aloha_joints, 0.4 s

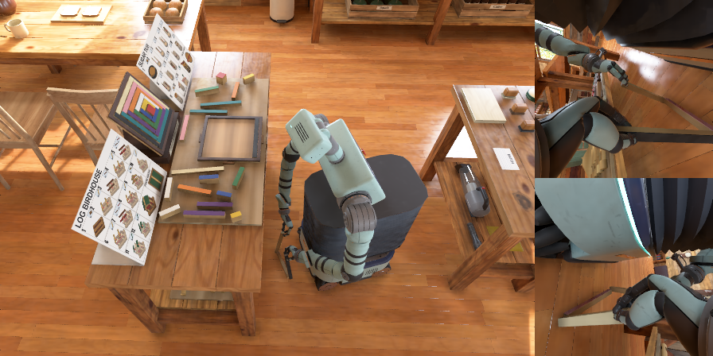R joints 39 29 -79 48 -11 30 -29, 322 -129 184, 43 25 -87, -38 92 7, 0, tips 11 34 103, 18 36 101, 0 51 105. L joints 26 22 -56 71 1 -6 -29, 354 41 235, 48 -3 -87, 1 100 -3, 8, tips 12 -29 104, 16 -49 105, 5 -50 105. Torso joints 20. Base. Camera 654 821 2048, -15 -58 -80, -97 25 -1
[0.460, 0.392, -0.983, 1.240, 0.019, -0.106, -0.498, 0.10, 0.012, -0.029, 0.104, 0.016, -0.049, 0.105, 0.005, -0.050, 0.105, 0.675, 0.514, -1.383, 0.839, -0.184, 0.528, -0.511, 0.00, 0.011, 0.034, 0.103, 0.018, 0.036, 0.101, 0.000, 0.051, 0.105, 0.020, 0.000, 0.000, 0.000]

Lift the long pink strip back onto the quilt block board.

[0.466, 0.342, -0.983, 1.321, 0.056, -0.359, -0.460, 0.00, 0.019, -0.052, 0.095, 0.016, -0.035, 0.099, 0.004, -0.041, 0.101, 0.677, 0.511, -1.384, 0.833, -0.184, 0.532, -0.511, 0.00, 0.014, 0.051, 0.096, 0.016, 0.031, 0.098, 0.004, 0.035, 0.097, 0.020, 0.000, 0.000, 0.000]
